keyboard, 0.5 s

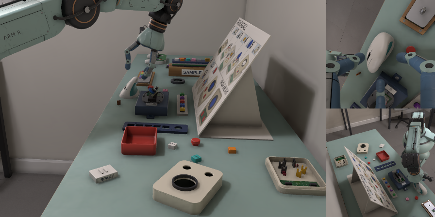R -73 289 1137, -36 93 1, 93 36 -4, 66, tips 0 -41 147, 36 20 146, -35 20 146. Base. Camera 375, 1 35 94, 100 -2 0

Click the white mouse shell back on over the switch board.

> a5 f16 e1
